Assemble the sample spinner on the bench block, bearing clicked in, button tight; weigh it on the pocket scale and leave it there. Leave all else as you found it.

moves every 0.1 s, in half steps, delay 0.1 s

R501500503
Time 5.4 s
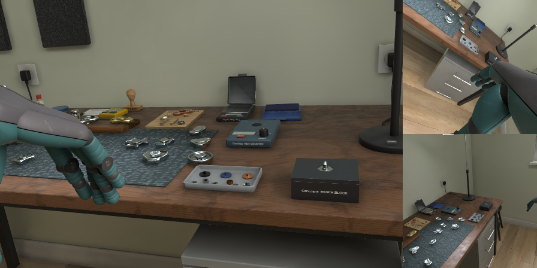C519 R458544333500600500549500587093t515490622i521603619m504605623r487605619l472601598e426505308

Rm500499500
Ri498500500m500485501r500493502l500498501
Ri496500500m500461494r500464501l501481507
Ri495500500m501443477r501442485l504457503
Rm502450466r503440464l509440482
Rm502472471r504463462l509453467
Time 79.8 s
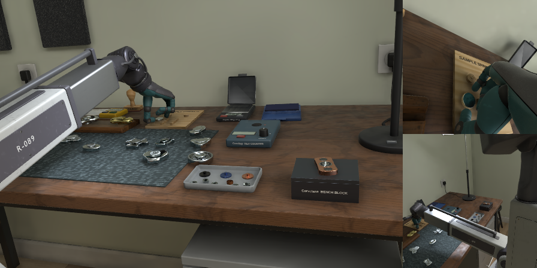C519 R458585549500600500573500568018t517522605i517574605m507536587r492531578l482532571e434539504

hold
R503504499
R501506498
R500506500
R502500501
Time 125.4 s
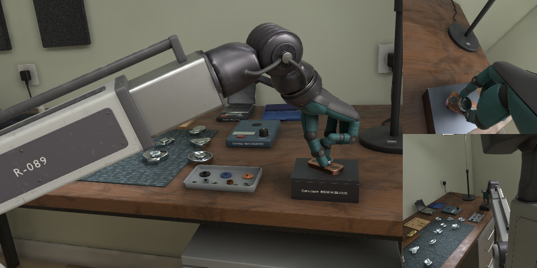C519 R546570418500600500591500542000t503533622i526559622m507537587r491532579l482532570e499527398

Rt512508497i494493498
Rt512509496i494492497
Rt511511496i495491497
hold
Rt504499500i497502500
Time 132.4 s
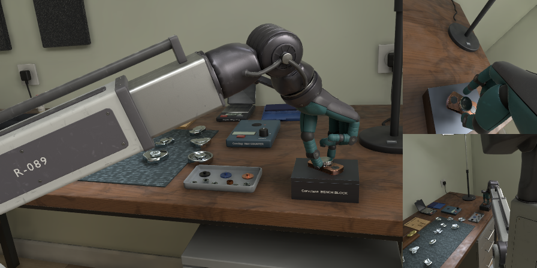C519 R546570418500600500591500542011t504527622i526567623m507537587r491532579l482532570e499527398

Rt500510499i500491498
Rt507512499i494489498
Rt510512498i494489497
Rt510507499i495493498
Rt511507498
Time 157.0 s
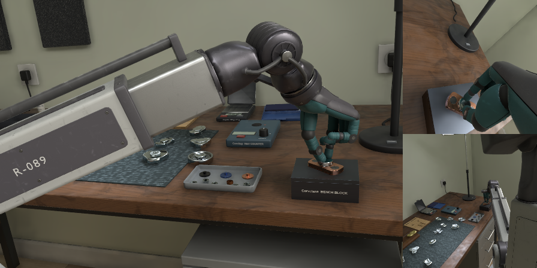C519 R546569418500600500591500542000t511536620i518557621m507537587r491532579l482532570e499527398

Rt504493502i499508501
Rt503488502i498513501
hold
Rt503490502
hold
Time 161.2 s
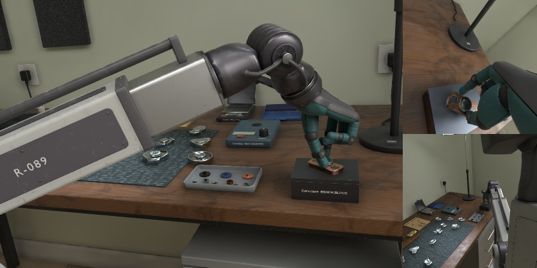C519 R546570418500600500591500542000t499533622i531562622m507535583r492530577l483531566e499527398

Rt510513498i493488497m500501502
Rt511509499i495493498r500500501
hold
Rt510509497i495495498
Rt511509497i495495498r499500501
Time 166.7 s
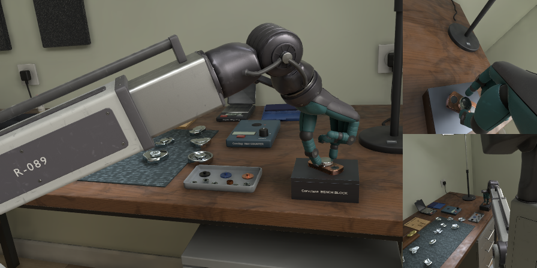C519 R546570418500600500591500542009t510528621i520568622m507535581r492530575l483531565e499527398

Rt496508500i505492500r500500502l500501502
Rt504510499i498490498
Rt509512498i494488497m499501501r499501502l500501501
Rt511509499i494492498l500500501
Rm500501501
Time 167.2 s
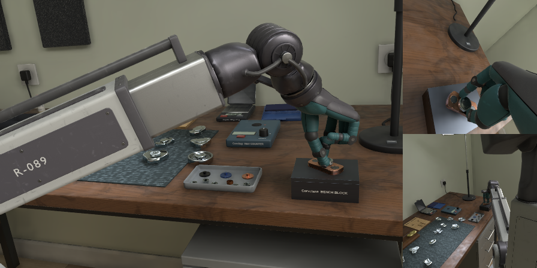C519 R546570418500600500591500542000t501536621i528557621m507536584r492531578l483532568e499527398

Rt511508498m500500501l500500501
Rt511507497i497497498m500500501
Rt511507497i496497498
Rt510505497i495497498m500500501
Rt511506498i495497499r500500501
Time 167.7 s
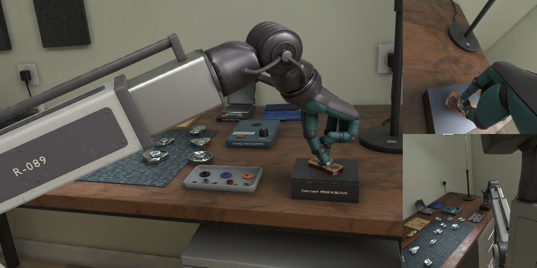C519 R546569418500600500591500542000t506538620i523555621m506537584r491532579l482532569e499527398

Rt513506498i496496499
hold
Rt509506498
Rt508500499i499501500
R500506504500500500500t508493501i498509501l500500501
Rt508490501i498512501
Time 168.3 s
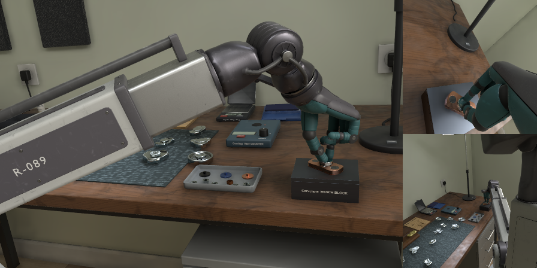C519 R546569418500600500591500542000t509537620i517557621m506537585r491532580l482532569e500527398

Rt507491502
R499506502t503493502
Rt500497501m500500501
hold
Rm500500499
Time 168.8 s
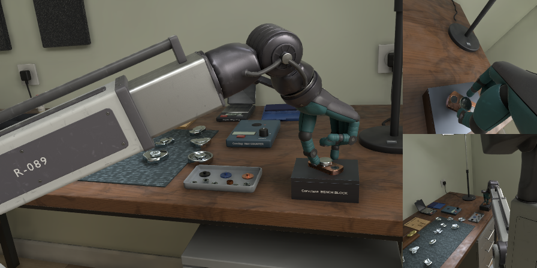C519 R546570418500600500591500542011t516527621i515569622m506537585r491532580l482532570e499527398

Ri500500501m500500501r500500499
Rt499500501i500499501r500500498l500501501
Rt499496501i500503501
R501492503t499495500i500504500
R501484503l500500501
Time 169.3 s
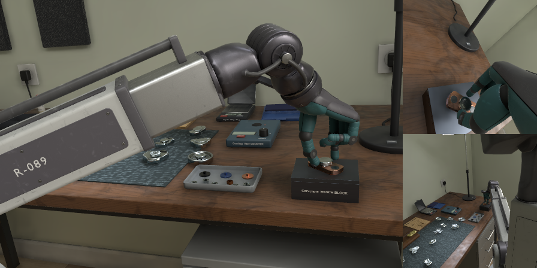C519 R546570418500600500591500542014t515525622i515570623m506537587r491532579l482533570e499527398

R499480502
R499480502
hold
R502496501
hold
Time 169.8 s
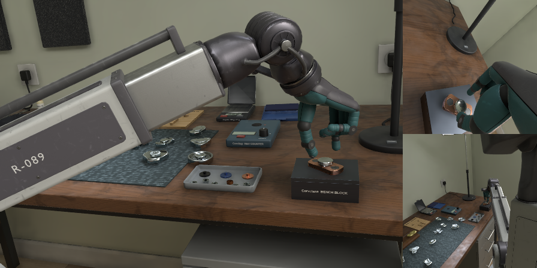C519 R546566418500600500591500542018t515522622i515573623m506537587r491532579l482532570e499524398

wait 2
Rt500498501i500503500
Rt500491502i500512499
Rt500480502i500522498
Rt500474500i500525496
Rt501478499i501519496
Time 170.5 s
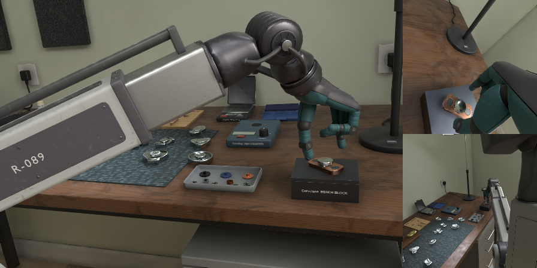C519 R546566418500600500591500542041t515508624i515589622m506537587r491532579l482532570e500524398

Rt501487498
hold
Rt500498499
Rt499500500i500499500
R501500503500496500500t500504500i500496501
R501502503500490500500t500507500i499493502
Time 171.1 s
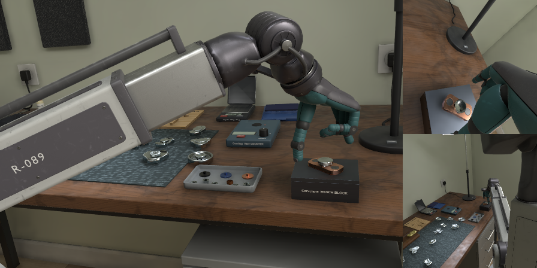C519 R546566418500600500591500542065t515490622i516603619m506537587r491532579l482532570e500524398

R502504501500486500500t500510500i499492502
R500504500500484500500t500510500i499491502
R500504500500484500500t500510496i500490496
R501504503500486500500t500511488i500489490
R501504503500486500500t500509487i501490485
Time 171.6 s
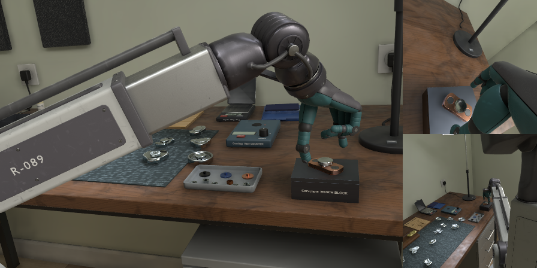C519 R546566418500600500585500553045t515504621i515590621m506537587r491532579l482532570e501524395

R502504501500486500500t501509489i502490488
R502504501500486500500t501509493i502490493
R502504501500484500500t501506497i501496498
R500504500500484500500t500505498i500498500
R500504500500486500500t500501500i500499500m500499500r500499499
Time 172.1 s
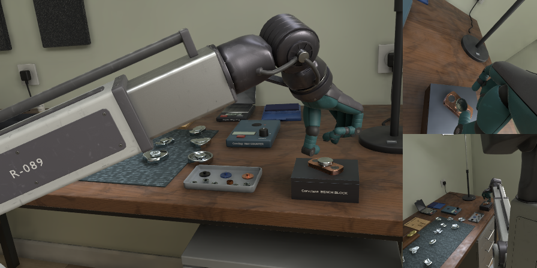C519 R546568418500600500577500564022t517519606i517574605m506537587r491532579l482532570e504525393

R501504503500486500500t500503500i500496499m500499498r500499497l500500499
R502504501500486500500t500501499i500498500m499500500r500499499l500500501
R502512501500490500500t500501499l500500501
R499522502t500503499i500496499m500499499r500499498l501500499
R499526502500498500500t500501500i500500499m500500501r500500499l500500501
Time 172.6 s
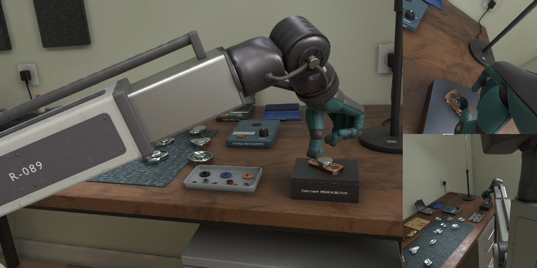C519 R547569418500600500569500573017t517522605i517572605m506536586r491531579l482532570e507526391

R499526502i500501500
R502518501m500501501
hold
hold
hold
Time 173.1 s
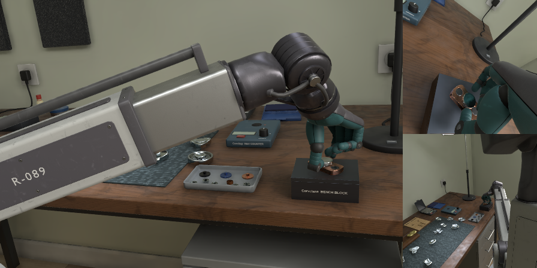C519 R547574418500600500568500573016t516523605i517572605m506536587r491531578l481532570e507531391

Rt501503499i500498500
Rt501505499i500495500
hold
Ri501495500
Rt500502500i501495499
Rt500502500i501495499
Rt500497500i501495499
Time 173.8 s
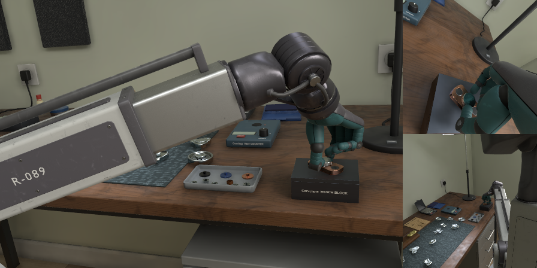C519 R546574418500600500568500573008t517528604i518566605m506536587r491531578l481532570e506531391

Rt500501499i500497499l501501500
Rt500503498i500497498m500499497r500499497l501500498
Rt500505499i500496498m500498496r500499496l501500497
Rm500498496r500499496l501499497
Rm500499496r500499496l501500498
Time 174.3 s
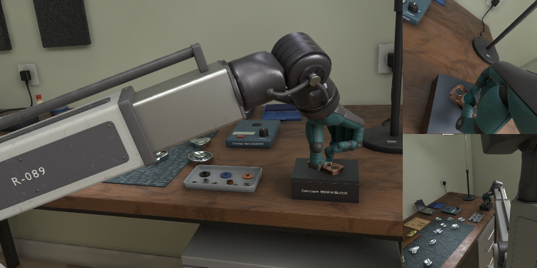C519 R546574418500600500568500573006t517529604i518564604m506535584r491531576l482532568e506530391

Rr500499496l501500498
R501504503500502500500i501496499
R501504503500510500500t501504497i501495498m500499498r500500497l501500499
R501504503499516502500
R501504503499518502500t501505497i501494497m500499497r500500497l501500499
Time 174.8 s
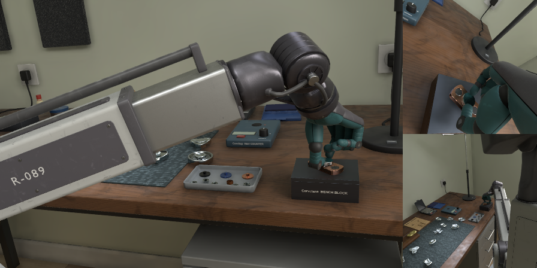C519 R546574418500600500570499571004t517530605i519563604m506534580r491530572l482531565e506530391

R501504503498518499500
R501504503498514499500t502507496i501493497m500500497r500499496l501500498
R501504503500510500500
R501504503500508500500t503508496i501491496m500499498r500500496l501500498
R501500503500500500500t503509495m500499498
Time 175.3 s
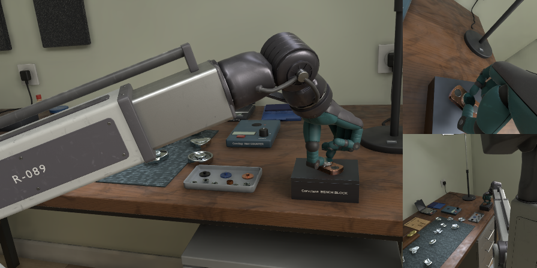C519 R546574417500600500579500562004t516530605i519563604m506534576r492529569l483531562e503530393

Ri501490495m500499497r500500497l501500498
hold
Rt503511494i502489494m501500497r500500496l501500498
hold
Rt503510496i502490495m500500498
Rt501504498i500496498m499500500r499500500
Rt499500500i499500500m499500502r500500502l500500501
Rt499499500i499501500m500500502
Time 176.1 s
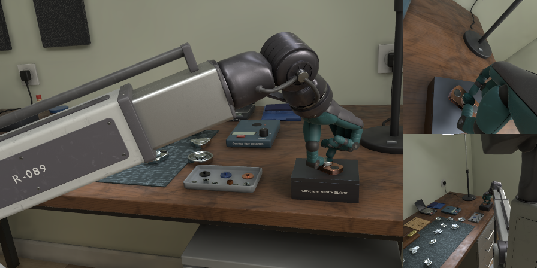C519 R546574417500600500579500562003t516530605i519563604m506533572r492529566l483531558e503530393

Rt500498500
Ri500502501
Rt501497500i500503500
R500500500t500494500i499508501m500500503r500500502l500500502
Rt500492500i499510500m500502508r499501506l500500506
Rt500494501i499509501m500503509r499501507l500501508
Ri499505500m500503508r499501506l500501507
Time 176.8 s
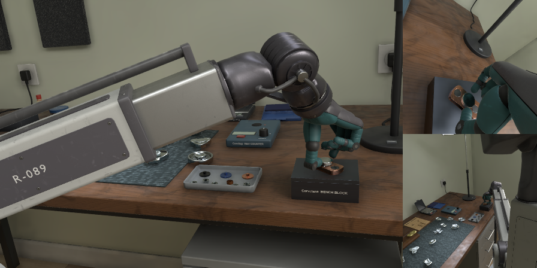C519 R546574417500600500579500562014t516523605i517571605m507533576r492529569l482531561e503530393

Rt500499500m500502506l500502504
Rr500501503l500501502
Rm499501502l500501502
R501498503r500501502
Rm500500501l500500503
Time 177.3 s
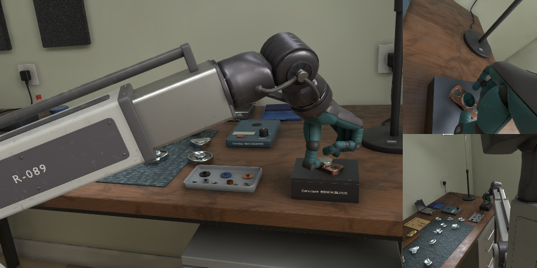C519 R546574417500600500579500562021t516520605i517576605m506536586r491531577l482533568e503530393

R499496502
Rl500500501
R501496503l500500501
hold
hold
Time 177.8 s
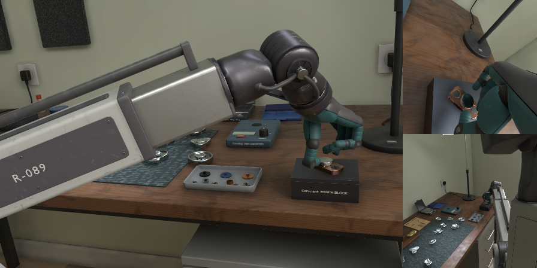C519 R546573418500600500579500562021t516520605i517576605m506536587r491532578l482532570e503530393

R500500500
hold
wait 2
R501502503500502500500
R501506503500506500500
R501508503500512500500
